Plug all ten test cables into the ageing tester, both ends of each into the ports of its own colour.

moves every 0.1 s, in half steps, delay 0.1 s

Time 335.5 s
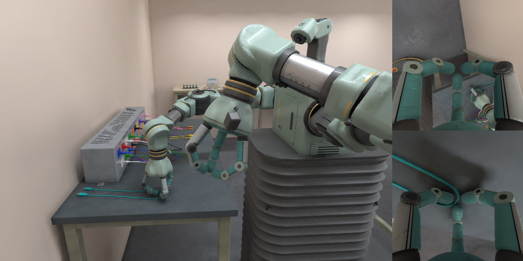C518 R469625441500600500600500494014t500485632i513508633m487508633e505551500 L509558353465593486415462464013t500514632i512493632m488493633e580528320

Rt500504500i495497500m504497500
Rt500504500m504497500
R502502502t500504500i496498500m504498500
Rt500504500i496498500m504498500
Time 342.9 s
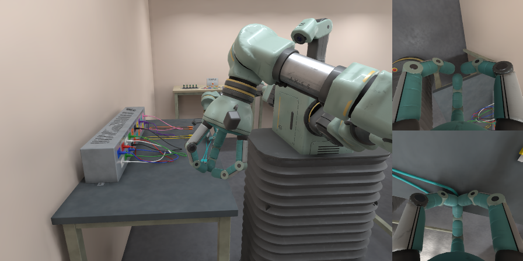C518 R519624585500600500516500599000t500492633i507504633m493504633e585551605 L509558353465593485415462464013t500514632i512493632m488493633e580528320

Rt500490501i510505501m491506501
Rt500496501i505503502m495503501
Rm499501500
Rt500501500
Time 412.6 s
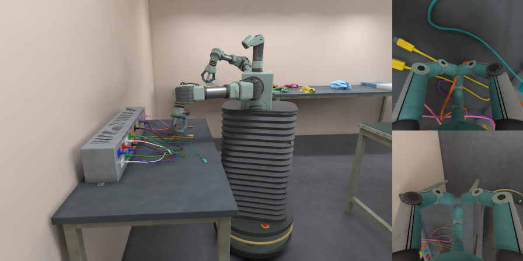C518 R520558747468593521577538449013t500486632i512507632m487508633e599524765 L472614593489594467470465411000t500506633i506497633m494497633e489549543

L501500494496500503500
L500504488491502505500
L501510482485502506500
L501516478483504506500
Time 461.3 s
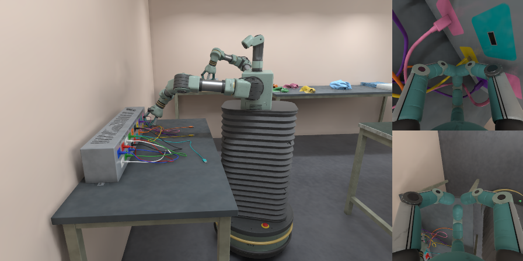C518 R520558747468593521577538449013t500486632i512507632m487508633e599523765 L422613628445583495417444494000t500504633i504495634m494496633e485539572

L514494498
L514494498
hold
hold
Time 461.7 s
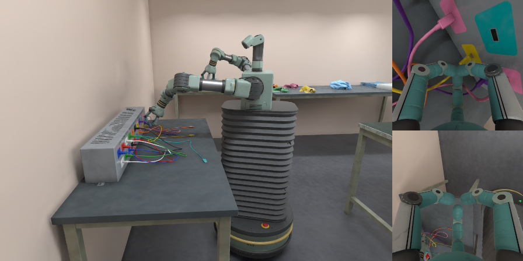C518 R520558747468593521577538449013t500486632i512507632m487508633e599523765 L424612628444583496417444494000t500504633i504495634m494496633e485538571

hold
hold
hold
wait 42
L502498498501500504500t500482483i477516473m524514475
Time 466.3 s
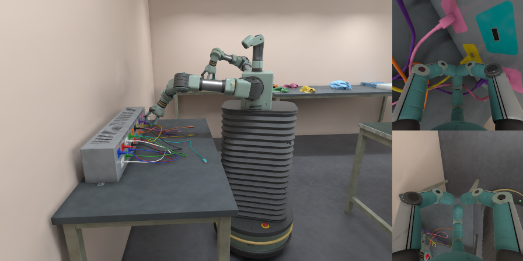C518 R520558747468593521577538449013t500486632i512507632m487508633e599523765 L424612628445583495417444494000t500504633i504495634m494496633e485538571

L502498500501502508500t500491490i486510484m515509485
L500500500499502510500t500506497i502501495m500500496
L500500500499502510500t500513500i510497499m492495500
L498500502499502510500i510496500
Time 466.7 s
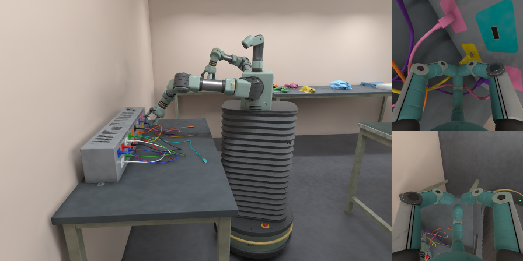C518 R520558747468593521577538449013t500486632i512507632m487508633e599523765 L424612628441581496419441494000t500507631i506496632m493497631e485538570

L498502502501502508500
L498508502501502506500t500503500m495497501
L496510499
L496510499
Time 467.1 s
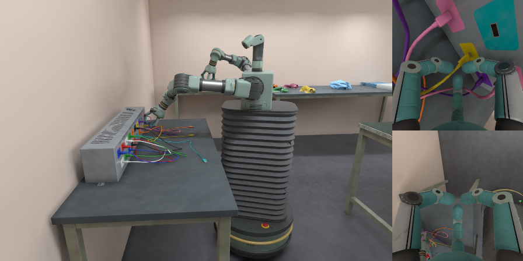C518 R520558747468593521577538449013t500486632i512507632m487508633e599523765 L423613629438578497422438495017t500517633i514492632m486492632e485539571

L498508498m498498501
hold
Lm499497501
hold
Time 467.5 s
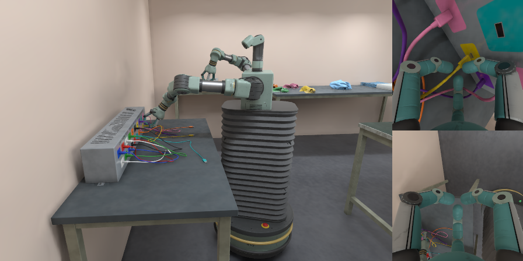C518 R520558747468593521577538449013t500486632i512507632m487508633e599523765 L422614629437578497422437495018t500517632i515492633m485493632e485540571

Lt500495500i496502500m504500501
L500500498m504501500
Lt500495500i496502500
Lt500496500i496503500m504502500
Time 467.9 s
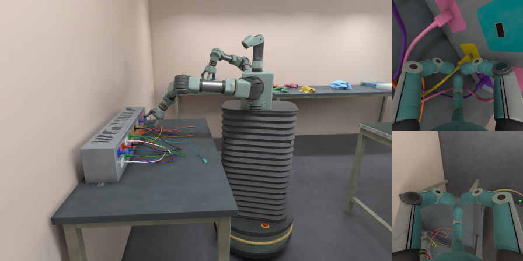C518 R520558747468593521577538449013t500486632i512507632m487508633e599523765 L422615629437578497422437495011t500513632i512493633m488494632e485541571

L502500498t500496500i496503500m504501501
Lt500496500i496503500m504501501
Lt500496500i495502500m504501501
Lt500496500i495502499m504502500
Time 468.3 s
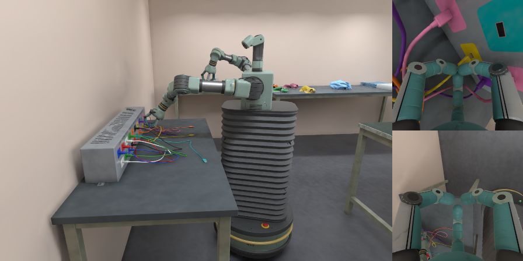C518 R520558747468593521577538449013t500486632i512507632m487508633e599523765 L422615629437578497422437495001t500508633i508496633m493496633e485541571

Lt500495500i495503499m505502500
Lt500495500i494503499
L499498496t500494499i493504498m506503499
Lt500493498m507504498
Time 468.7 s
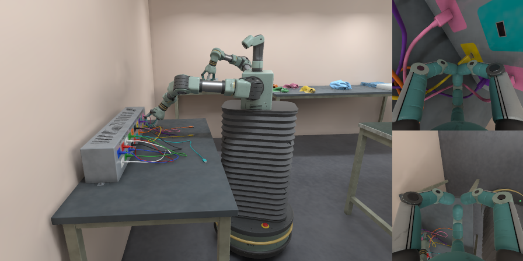C518 R520558747468592521577538449013t500486632i512507632m487508633e599523765 L422615629437578497422437495000t500507635i507496636m493496635e485541571

L497498496t500492494i490506491m510506492
Lt500485488i481512481m519511482
Lt500479481i473516470m526515471
Lt500478480i472517467m528516468
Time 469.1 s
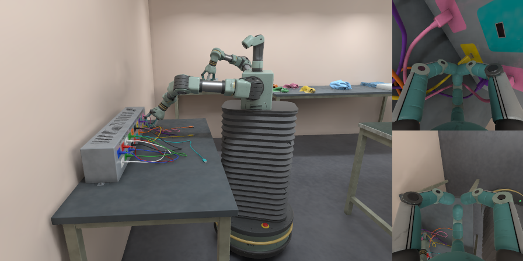C518 R520558747468593521577538449013t500486632i512507632m487508633e599523765 L422615629438578497422437495000t500505634i507496636m493496635e485541571

Lt500479480
hold
L499496496
L499492496
L499490494
L499488494
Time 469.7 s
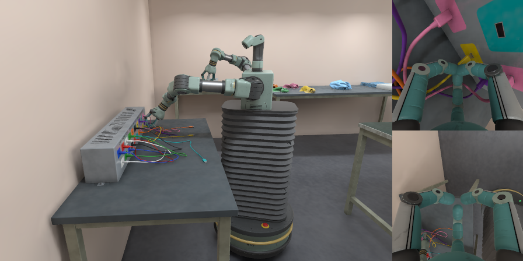C518 R520558747468593521577538449013t500486632i512507632m487508633e599523765 L422615629438578497422437495000t500504634i506496635m494496635e485541571

hold
L497490496
hold
hold
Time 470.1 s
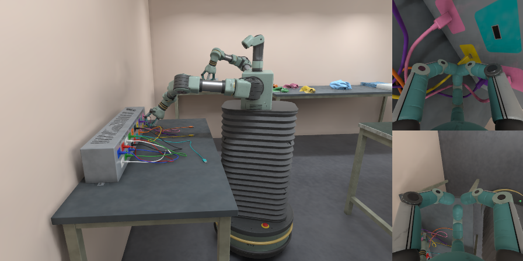C518 R520558747468593521577538449013t500486632i512507632m487508633e599523765 L422614628438578497422438495000t500504634i506496635m494496635e485540570

hold
L502494498500500498500t500480481i472516468m527516469
L504492497499500496500t500487487i480512478m520512479
L508490499500502488500t500503495i496503491m504502492
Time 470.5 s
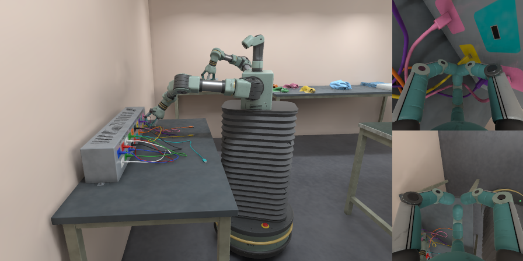C518 R520558747468593521577538449013t500486632i512507632m487508633e599523765 L423613628439579496421439496000t500504634i506496635m493496635e485539570

L512492500501504482500t500514499i508495497m492495497
L514494500503506475500t500515500i511493498m489493499
L514500500502506473500i511492500m488492501
L510504499501506476500t500504500i506496501m493495501
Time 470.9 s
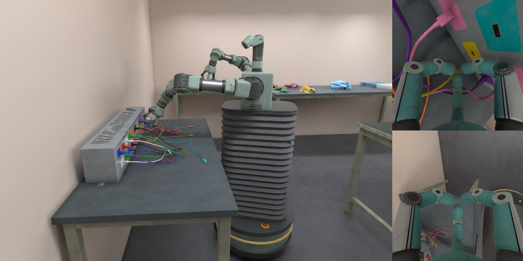C518 R520558747468593521577538449013t500486632i512507632m487508633e599523765 L425613629449586499414449497020t500519633i515491632m485492632e485539570

L508508499501504478500m497498500
L506508499
L504506499i499501500
Lm500499501
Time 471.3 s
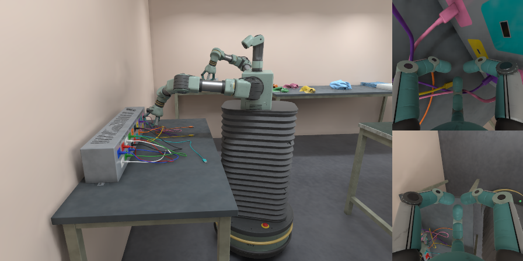C518 R520558747468593521577538449013t500486632i512507632m487508633e599523765 L425614629457590500410457499024t500519632i517490633m482490632e485540571

hold
Lm501499501
L502500498t500495500i496502500m504502500
Lm504502500
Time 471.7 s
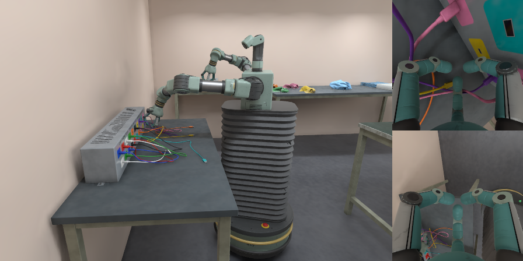C518 R520558747468593521577538449013t500486632i512507632m487508633e599523765 L426615629458591500409458499021t500518632i516491632m484491633e485540571

Li496502500m504502500
Lt500496500i496502500m504502500
Lt500496500i496502500m504502500
Lt500496500i496503500m504502500
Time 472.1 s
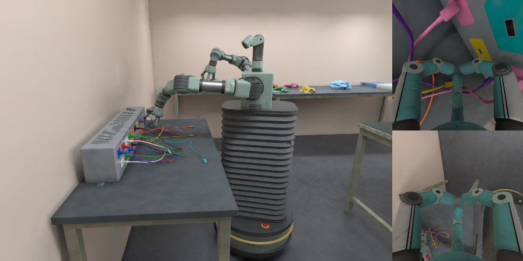C518 R520558747468593521577538449013t500486632i512507632m487508633e599523765 L426615629458591500409458499009t500512632i511493633m489494632e485540571

Lt500496500i496503500m504502500
Lt500496500i496503500m504502500
Lt500496500i496502500m504502500
Lt500495500i495502500m504502500
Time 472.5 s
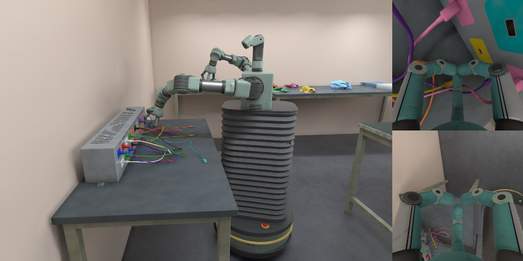C518 R520558747468593521577538449013t500486632i512507632m487508633e599523765 L426615629457591500409457499001t500508633i507496633m492496633e485540571

Lt500495500i495503500m504503500
Lt500494499i494503499m505503499
Lt500493499i494504498m506504499
Li494504497m507504498
L500498498t500492494i490507491m510506492
Lt500484487i480512481m519512482
